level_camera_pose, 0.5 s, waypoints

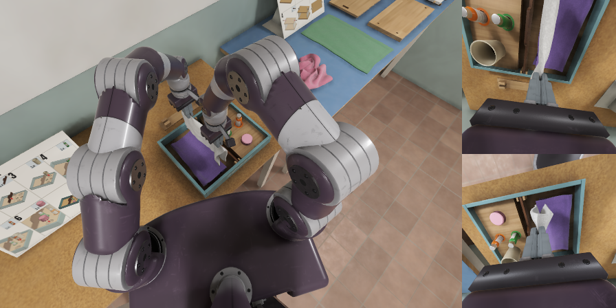R -48 679 381, 0 100 1, -73 0 -68, 4. L -167 675 508, 0 100 1, -73 1 -68, 4. Base. Camera 880, 0 90 44, 100 0 0
R488670345500600501427500432004 L458669377500600501427501432004 B500500500

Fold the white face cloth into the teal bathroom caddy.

R488670345500600501426500432004 L458669377500600501427501432002
